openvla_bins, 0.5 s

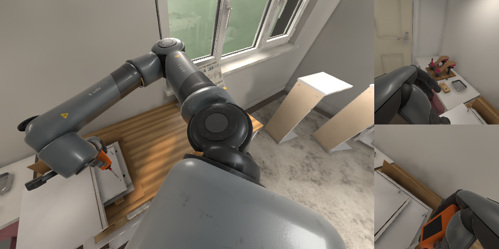R -324 128 473, -6 64 76, -55 -66 51, 34, tips 1 22 121, 25 68 124, 6 76 125, -14 68 121. L -498 246 248, -26 -3 96, 93 -28 24, 49, tips 17 -14 124, 27 -80 125, 6 -80 125, -16 -81 121. Base. Head -64 49. Camera 1486, 0 -65 -76

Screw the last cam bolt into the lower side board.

128 133 132 128 128 128 50 129 128 128 128 128 128 128 128 128 129 128 128 128 128 128 128 128 128 130 128 128 128 128 128 128 128 128 128 128 128 128 128 128 128 128 128
